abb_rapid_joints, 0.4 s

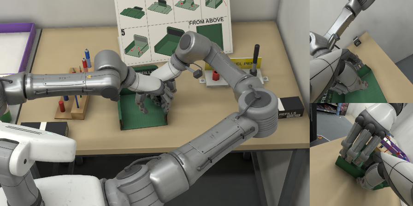R joints 55 86 -59 82 -49 75 97, 554 -414 23, 1 -2 -100, 9 100 -2, 4, tips 17 40 133, 25 61 135, 6 61 133, -11 61 130. L joints 101 4 -75 82 93 -43 2, 484 -372 63, 4 -12 -99, 12 99 -11, 46, tips 14 -20 134, 25 -84 136, 6 -80 134, -12 -82 132. Torso joints 561. Base. Camera -530 -152 1107, 70 -15 -70, -24 -97 -3
T_ROB_R: MoveAbsJ [54.5,85.7,-59.0,82.4,-49.0,75.5,97.0], vmax, fine, tool0;
T_ROB_R: g_MoveTo 4.5;
T_ROB_R: Set_thumb [17.0,40.5,132.7];
T_ROB_R: Set_index [24.7,61.0,134.5];
T_ROB_R: Set_middle [6.4,61.3,133.2];
T_ROB_R: Set_ring [-10.7,60.6,130.4];
T_ROB_L: MoveAbsJ [101.4,4.5,-75.2,82.4,92.7,-43.0,1.9], vmax, fine, tool0;
T_ROB_L: g_MoveTo 45.8;
T_ROB_L: Set_thumb [13.6,-20.2,134.3];
T_ROB_L: Set_index [25.0,-84.3,136.0];
T_ROB_L: Set_middle [6.3,-80.1,133.9];
T_ROB_L: Set_ring [-11.7,-82.2,131.6];
Set_torso [561.0];
Set_base [0.0,0.0,0.0];

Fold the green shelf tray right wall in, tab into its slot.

T_ROB_R: MoveAbsJ [54.1,85.4,-59.2,82.2,-49.1,75.2,96.7], vmax, fine, tool0;
T_ROB_R: g_MoveTo 0.0;
T_ROB_R: Set_thumb [10.0,55.0,127.7];
T_ROB_R: Set_index [23.5,53.3,131.6];
T_ROB_R: Set_middle [6.4,56.3,131.2];
T_ROB_R: Set_ring [-11.3,57.8,128.7];
T_ROB_L: MoveAbsJ [101.5,4.2,-76.8,81.9,93.7,-43.1,1.2], vmax, fine, tool0;
T_ROB_L: g_MoveTo 44.7;
T_ROB_L: Set_thumb [13.4,-20.2,134.3];
T_ROB_L: Set_index [24.0,-75.1,134.8];
T_ROB_L: Set_middle [6.4,-84.9,137.8];
Set_base [-0.1,0.3,0.0];
